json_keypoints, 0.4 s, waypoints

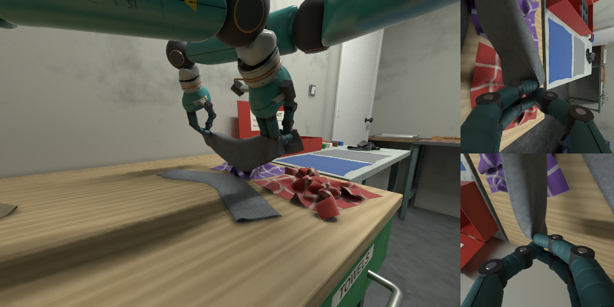R 692 -314 957, 38 -46 -80, 6 88 -47, 0, tips 0 -3 144, 12 3 146, -12 4 147. L 400 -359 960, 24 -76 -61, -8 -64 76, 0, tips 0 3 146, 12 -8 146, -12 -9 146. Base. Head -35 10. Camera 173 -53 974, 81 -56 -17, -57 -82 0
{"right": {"points": [645.9, -259.7, 1053.5, 691.5, -323.1, 961.9, 692.8, -305.5, 952.5], "thumb": [0.0, -2.9, 144.2], "index": [11.5, 3.5, 145.7], "middle": [-11.5, 4.4, 147.0]}, "left": {"points": [370.9, -268.3, 1033.2, 399.4, -365.4, 968.0, 401.1, -352.6, 952.7], "thumb": [0.0, 2.8, 145.9], "index": [11.5, -7.6, 146.3], "middle": [-11.5, -9.3, 146.2]}, "base": [0.0, 0.0, 0.000], "head": [-0.609, 0.175]}

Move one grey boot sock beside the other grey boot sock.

{"right": {"points": [647.4, -158.0, 971.0, 679.2, -234.1, 883.3, 679.2, -217.9, 871.6], "thumb": [0.0, 25.6, 124.0], "index": [11.5, -18.6, 132.4], "middle": [-11.5, -21.8, 131.4]}, "left": {"points": [364.6, -185.1, 960.6, 387.5, -277.6, 886.9, 386.9, -264.0, 872.3], "thumb": [0.0, -28.9, 122.6], "index": [11.5, 17.2, 132.7], "middle": [-11.5, 15.0, 132.9]}, "base": [0.1, 0.0, 0.000]}
